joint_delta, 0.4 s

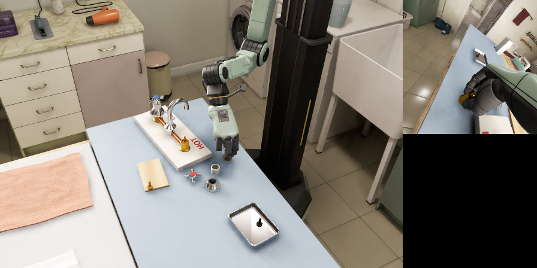R joints -33 9 100 24 -81 -39, 461 356 42, 0 0 -100, 28 96 0, 12, tips 20 39 149, 31 71 150, 8 70 150, -13 48 73. Torso joints 798. Base. Camera 1003 1190 957, -36 -67 -65, -88 47 0

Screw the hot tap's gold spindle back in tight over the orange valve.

R565566503565374403488t501517495i498491497m499491496r500502495 B500500500
